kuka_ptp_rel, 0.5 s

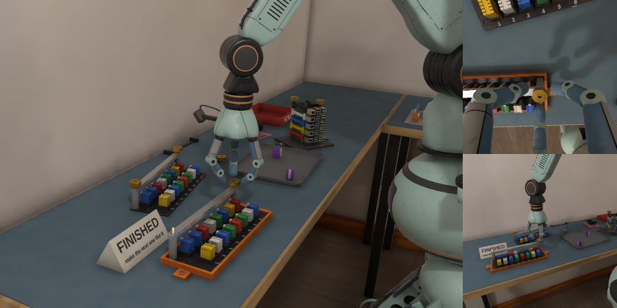R joints -33 28 113 -8 32 162, 362 253 81, 1 1 -100, -53 -85 -1, 38, tips 0 -27 146, 23 13 146, -23 14 147. Torso joints 275. Base. Camera -42 1105 465, 41 -85 -34, -89 -45 5

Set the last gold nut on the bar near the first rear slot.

PTP_REL {A1 8.83, A2 -1.79, A3 -0.94, A4 2.30, A5 1.96, A6 -50.61}
GRIP(37.9)
